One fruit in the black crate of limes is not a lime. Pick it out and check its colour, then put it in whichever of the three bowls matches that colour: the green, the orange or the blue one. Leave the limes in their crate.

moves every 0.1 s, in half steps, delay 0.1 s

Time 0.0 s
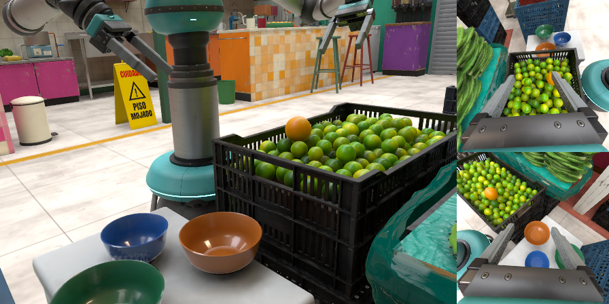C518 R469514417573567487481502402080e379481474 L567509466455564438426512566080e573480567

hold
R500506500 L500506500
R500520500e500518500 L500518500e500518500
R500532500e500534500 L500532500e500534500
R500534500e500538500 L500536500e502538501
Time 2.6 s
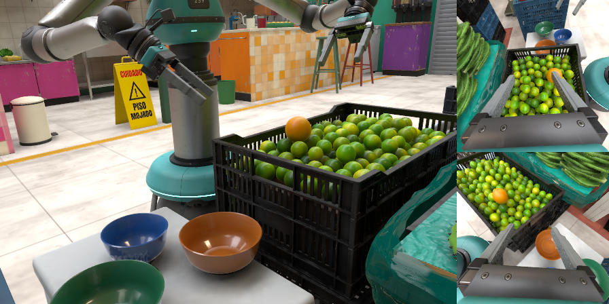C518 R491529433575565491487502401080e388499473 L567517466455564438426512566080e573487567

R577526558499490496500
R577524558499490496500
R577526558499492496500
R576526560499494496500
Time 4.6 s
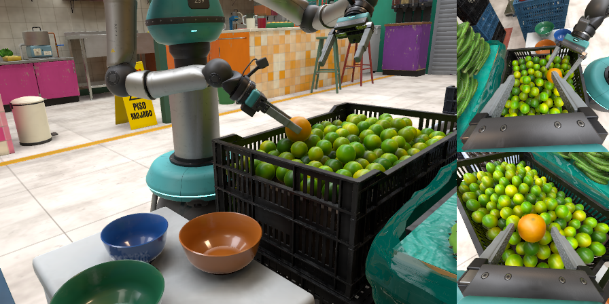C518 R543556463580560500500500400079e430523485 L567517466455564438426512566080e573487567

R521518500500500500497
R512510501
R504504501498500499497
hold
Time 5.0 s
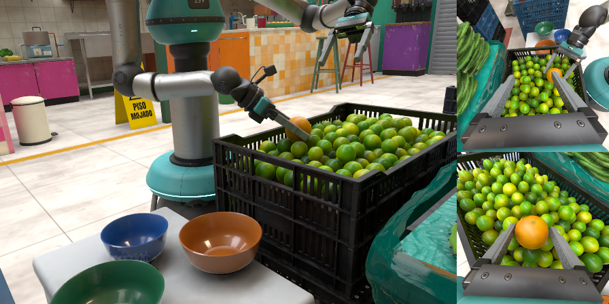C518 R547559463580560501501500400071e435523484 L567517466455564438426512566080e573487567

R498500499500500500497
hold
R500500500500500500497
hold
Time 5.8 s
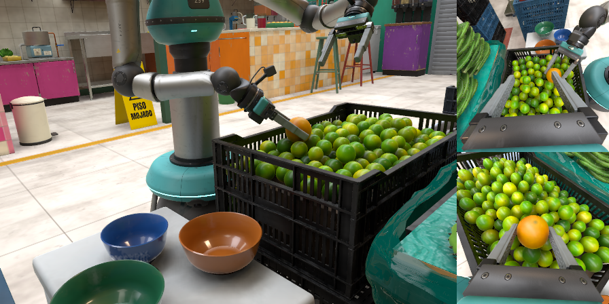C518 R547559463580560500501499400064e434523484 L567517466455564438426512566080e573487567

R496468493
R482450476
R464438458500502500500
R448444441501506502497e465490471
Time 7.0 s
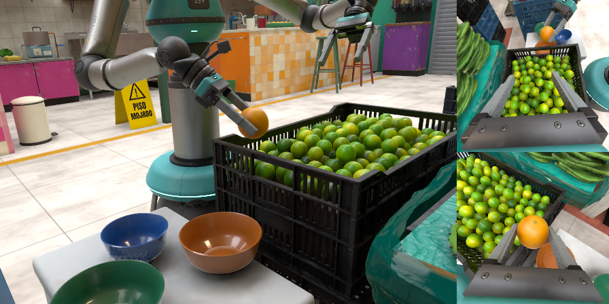C518 R513545424571567477468502405062e415516474 L567517466455564438426512566080e573488567

R434556427501532504500
R441572437499532504500
R452584449499528504500
R467594463499524502500
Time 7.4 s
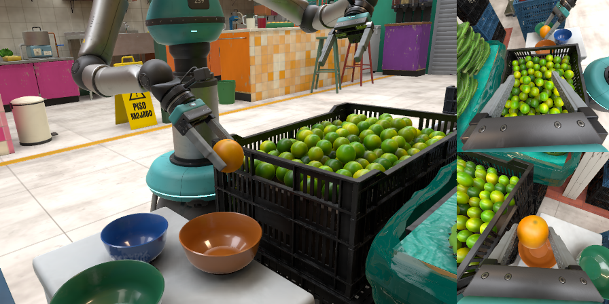C518 R499559408561569462447501415062e412517477 L567517466455564438426512566080e573488567

R478596475499522502500
R489576488499516502500
R497552495498508501500
R498528499498504499500
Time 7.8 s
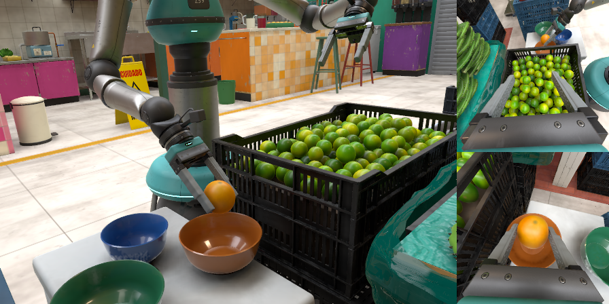C518 R495578403555570454435500424062e418520481 L567517466455564438426512566080e573488567

R499508502500502500500
R500500500
hold
hold
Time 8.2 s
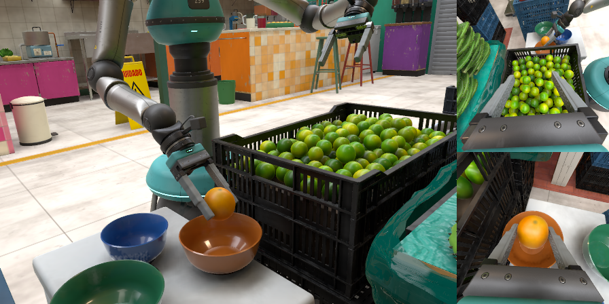C518 R495580403554570453434500425062e420520482 L567517466455564438426512566080e573488567

R501512498
R502532494
R502556494
R502572494
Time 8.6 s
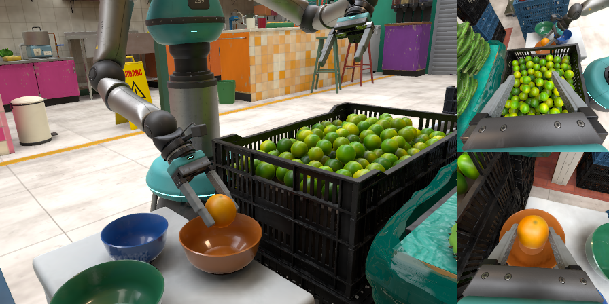C518 R495585402554570453434500424062e421520480 L567517466455564438426512566080e573488567

R501572496
R501560498
R500546500
R496530499
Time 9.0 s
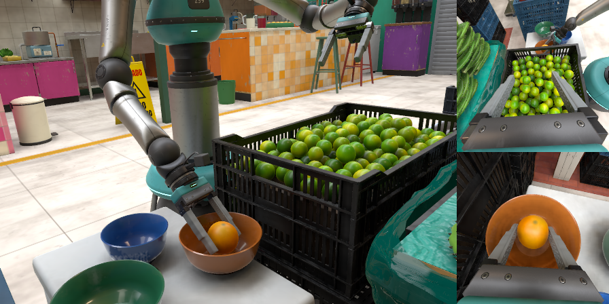C518 R496600402554570453434500424062e428519474 L567517466455564438426512566080e573488567

R494514498
hold
hold
R500500500500500500518
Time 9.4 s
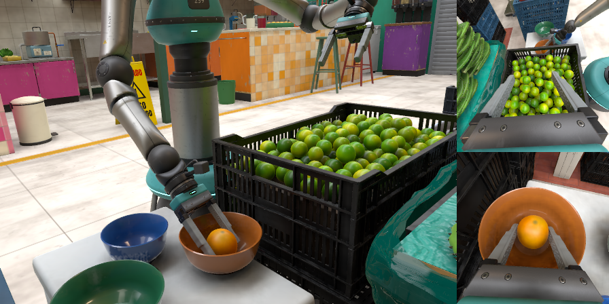C518 R495603402554570453434500424062e430518470 L567517466455564438426512566080e573488567

hold
hold
hold
hold
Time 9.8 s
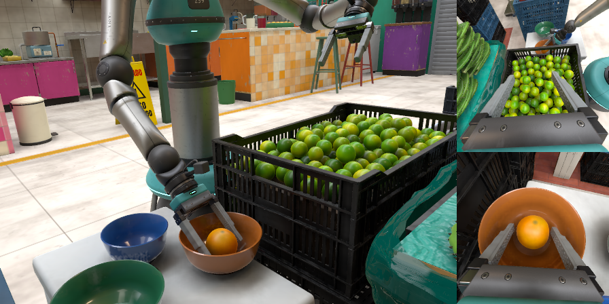C518 R495603402554570453434500424080e430518470 L567517466455564438426512566080e573488567

R499490502
R499476504
R495458509
R491440510499500498500
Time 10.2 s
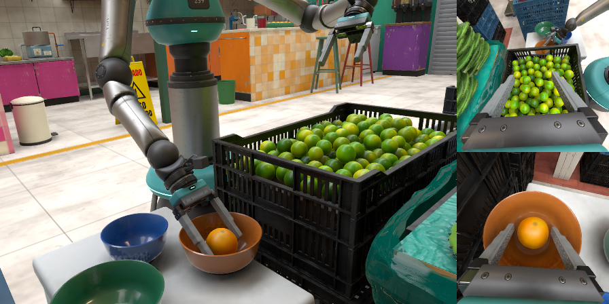C518 R495599402554570453435500424080e428519473 L567517466455564438426512566080e573488567

R487424509495500494500
R486416511492500491500
R488418511491500489500
R488424511489500486500
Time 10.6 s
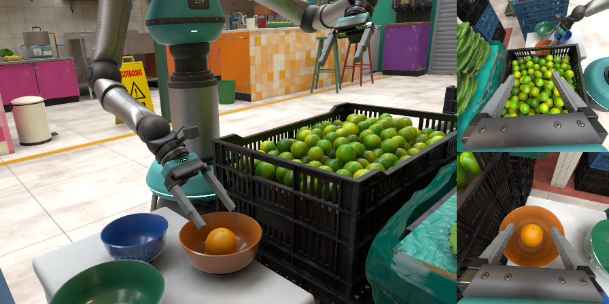C518 R492583405557565450434500425080e418520483 L567517466455564438426512566080e573488567

R491442510493500490500
R494460507495500494500
R497478503
R499494502
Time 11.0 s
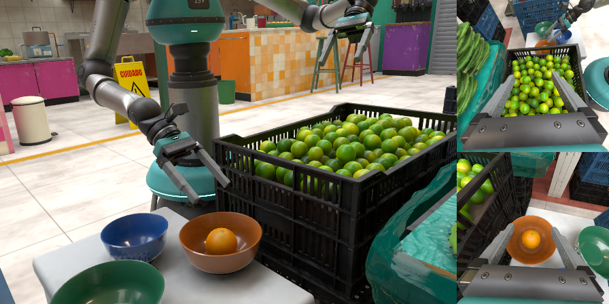C518 R489571406561559447434500425080e411519489 L567517466455564438426512566080e573488567

hold
hold
hold
hold
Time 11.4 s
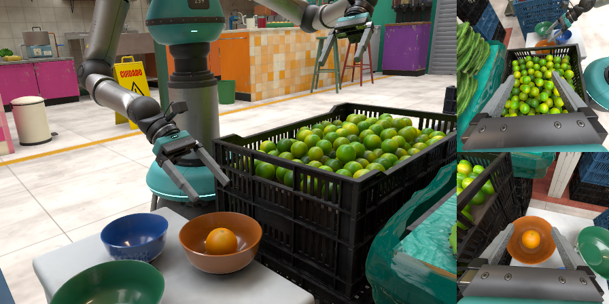C518 R489571407561559447434500425080e411519489 L567517466455564438426512566080e573488567

hold
hold
hold
hold
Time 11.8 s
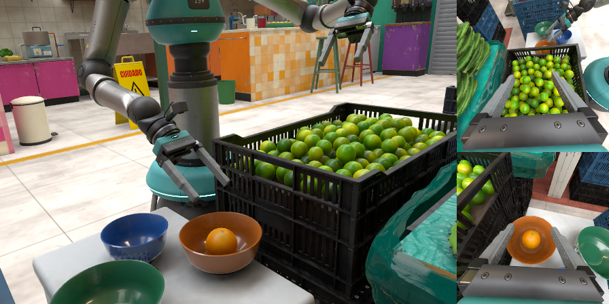C518 R489571407561559447434500425080e411519489 L567517466455564438426512566080e573488567

done
